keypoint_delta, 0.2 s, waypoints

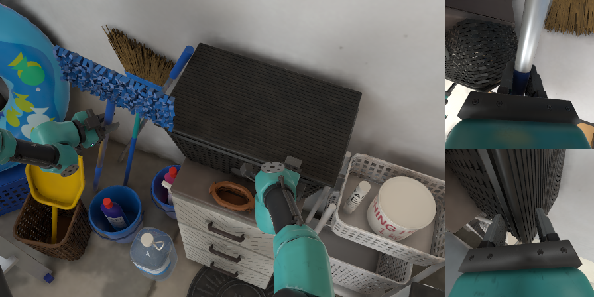R 182 992 482, 32 54 78, 21 -84 50, 55. L -323 1075 687, 71 41 57, -47 -33 82, 23. Camera 1227, 1 87 49, 100 -1 0

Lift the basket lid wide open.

R501500502 L499502501512508480490492518
